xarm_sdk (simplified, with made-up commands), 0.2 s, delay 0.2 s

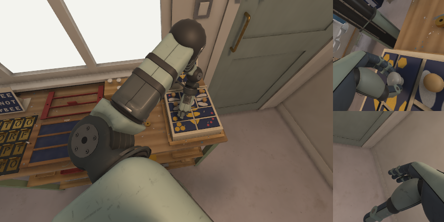R 430 -357 359, 0 0 -100, 100 0 0, 81, tips 13 -10 103, 18 89 104, 3 90 105, -11 90 102. L 409 263 102, 2 -1 -100, 88 47 1, 23, tips 12 -21 104, 20 -56 105, 6 -57 105, -8 -36 48. Base. Head 47 58. Camera 101 50 715, 36 38 -85, 73 -69 0
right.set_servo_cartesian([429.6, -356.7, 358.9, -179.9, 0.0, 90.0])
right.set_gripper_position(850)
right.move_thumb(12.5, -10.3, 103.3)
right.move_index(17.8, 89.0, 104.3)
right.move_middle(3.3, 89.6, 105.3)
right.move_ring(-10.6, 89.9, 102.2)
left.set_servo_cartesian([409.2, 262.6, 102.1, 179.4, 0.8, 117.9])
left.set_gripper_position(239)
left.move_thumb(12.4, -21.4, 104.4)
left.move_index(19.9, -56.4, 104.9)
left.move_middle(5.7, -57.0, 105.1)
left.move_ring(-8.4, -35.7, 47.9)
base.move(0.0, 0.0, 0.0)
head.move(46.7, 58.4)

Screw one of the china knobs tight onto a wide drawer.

right.set_servo_cartesian([429.7, -357.7, 358.5, -179.9, 0.0, 90.0])
left.set_servo_cartesian([409.6, 259.7, 102.5, 179.8, 0.4, 80.1])
left.set_gripper_position(81)
left.move_thumb(12.4, -30.9, 102.4)
left.move_index(19.1, -52.0, 104.0)
left.move_middle(5.7, -52.7, 104.1)
left.move_ring(-8.4, -35.7, 47.7)
head.move(46.7, 58.3)
